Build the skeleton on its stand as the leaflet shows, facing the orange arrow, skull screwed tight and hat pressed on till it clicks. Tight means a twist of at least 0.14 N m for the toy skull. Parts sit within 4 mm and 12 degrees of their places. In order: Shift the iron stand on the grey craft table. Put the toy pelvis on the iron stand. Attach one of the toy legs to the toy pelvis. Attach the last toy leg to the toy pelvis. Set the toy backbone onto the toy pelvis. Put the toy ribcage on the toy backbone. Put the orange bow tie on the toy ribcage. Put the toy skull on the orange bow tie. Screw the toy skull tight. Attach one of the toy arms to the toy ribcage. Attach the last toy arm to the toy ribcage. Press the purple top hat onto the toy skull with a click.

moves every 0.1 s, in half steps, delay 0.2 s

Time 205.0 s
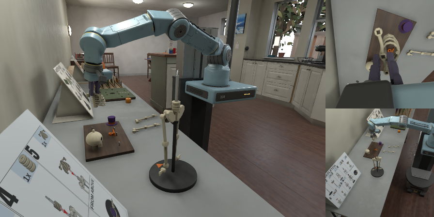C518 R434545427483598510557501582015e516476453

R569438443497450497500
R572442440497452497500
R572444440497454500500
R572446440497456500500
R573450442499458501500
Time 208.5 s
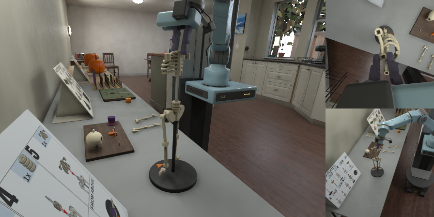C518 R513504363485596476419502558015e559444446

R500542500
R500542500
R500540500
R501540501
R500528500
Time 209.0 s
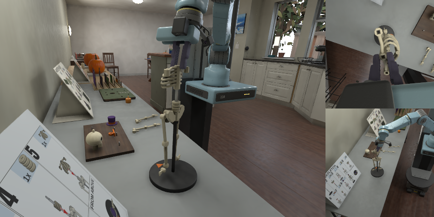C518 R513513362485596476419502558015e559446444

R500518500
R500508500
R500504500
hold
R499502501
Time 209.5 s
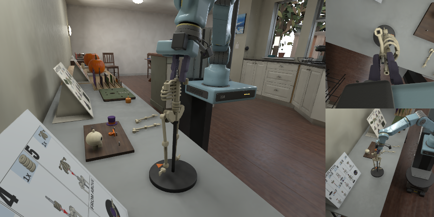C518 R513520362485596476419502558015e559448443

hold
hold
R500502500500500500510
R500502500500500500507
hold
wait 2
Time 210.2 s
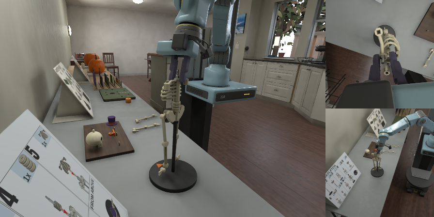C518 R513520362485596476419502558022e559448443

R501498501
R504492501
R507476504
R506462508500504500500
R504460514500520494500
R501466517499538489500
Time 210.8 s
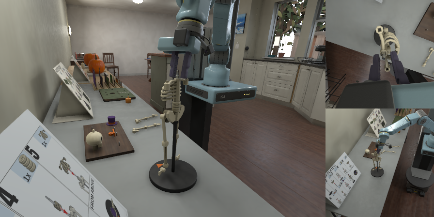C518 R514517363485596476419502558022e560447444

R493476523499550486500
R485486532500554484500
R473496540499556483500
R462508546499558486500
R455522551499560486500
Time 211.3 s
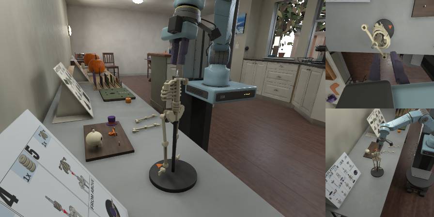C518 R512510370487597481449510585022e562443446

R452532551502558486500
R442542553502556486500
R435550555502554489500
R434556556502548491500
R434560554501542493509
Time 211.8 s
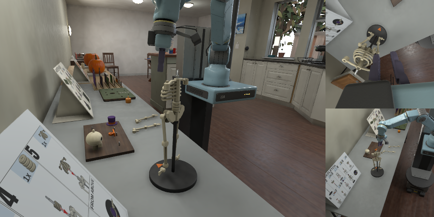C518 R498518384492599487503514599022e557443447

R432564552501536493500
R434566551502532494500
R435566546503528497500
R435568546503526497500
R435570546501526496500
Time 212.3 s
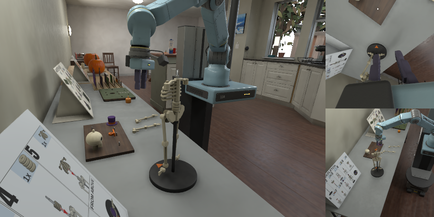C518 R480535398494599491539511592031e546451446

R437570543501528496500
R439572542501530496500
R437576541503532497500
R440576540503536497500
R444578539503540497500
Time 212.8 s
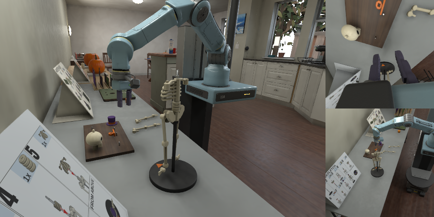C518 R463555410496600494562507578031e532465445

R446582537504546496500
R452582533504546496500
R465568525503540497500
R478550515501530499500
R491528508500516500500
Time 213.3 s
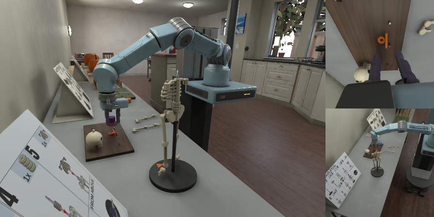C518 R448577420499600499588502547031e518487446

R497510503
R500498500500500500500
hold
R500500500
R500502500
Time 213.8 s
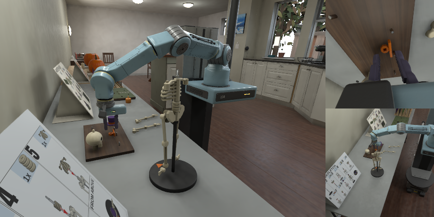C518 R446582422499600499593501538031e516494447

R500512500
R500522500
R500526500
R500524500
R503516500
R503510500
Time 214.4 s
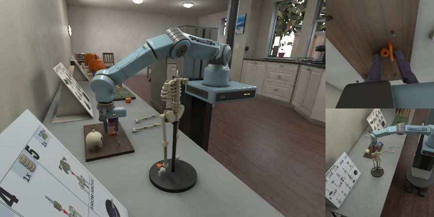C518 R446586422500600499593501538031e515498447

R503504500
hold
hold
R500500500500500500469
hold
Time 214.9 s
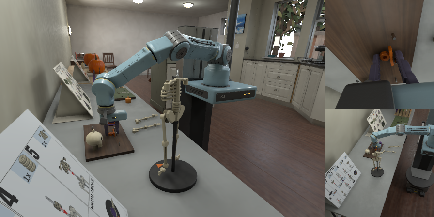C518 R447588422499600499593501538031e515498447

hold
hold
hold
R500492500
R500482500
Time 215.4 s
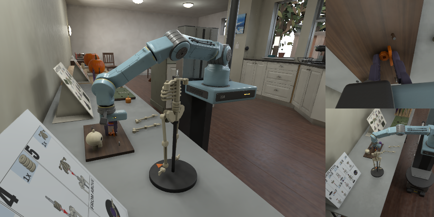C518 R447588422499600499593501538024e515498447

R500470500
R500462500
R500474500
R500492500
hold
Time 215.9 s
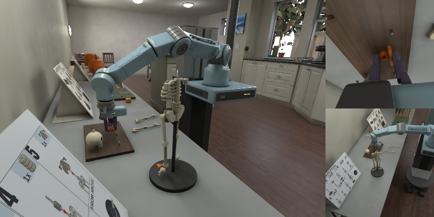C518 R447582422499600499593501538024e516494447

hold
R501472499500488500500
R505442494500476500500
R518416486500466500500
R528408477503456500500
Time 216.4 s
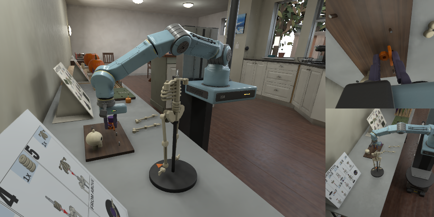C518 R447579422499600499591501541024e516491447

R539408465503450500500
R550412456500448500500
R558422450500448500500
R562428445501446499500
R565434442501444499500
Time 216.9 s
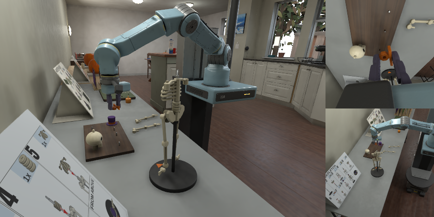C518 R455555414499600499567501574024e524473446

R565436442500442500500
R566436441500440500500
R564438439500440500500
R566438438500440500500
R567440439501440499500
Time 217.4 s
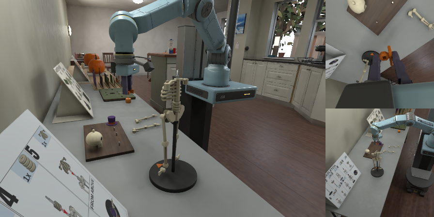C518 R473537399499600499519501598024e536461445

R566440441501442499500
R564442439500442500500
R569444438500442500500
R570450436500442500500
R574460432499442499500
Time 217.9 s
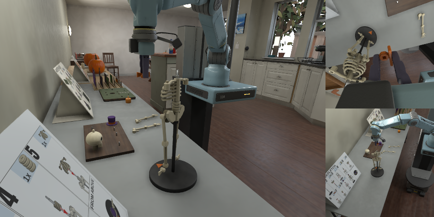C518 R493518380499600500458500591024e545457442

R575472433499446499500
R562488445500458500500
R546498460500472500500
R524500479500484500500
hold
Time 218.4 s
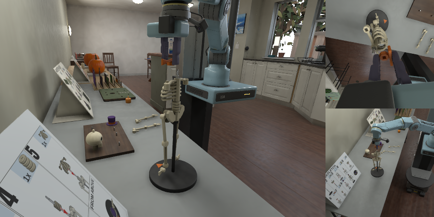C518 R511510364499600500421500562024e550465436

hold
hold
R500506500499502499500
R500510500
R500510500
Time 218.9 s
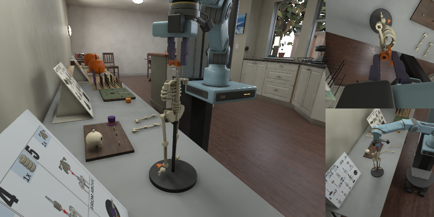C518 R513510362499600500419500558024e550466435

R500508500
R500506500
R500506500
R500510500
R500514500
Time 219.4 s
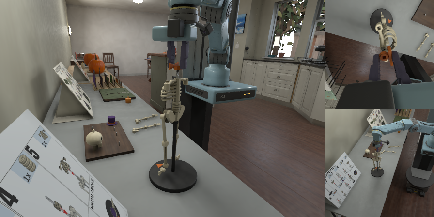C518 R513513362500600499419501559024e550465435

R500514500
R500510500
R500508500
R500508500
R500510500
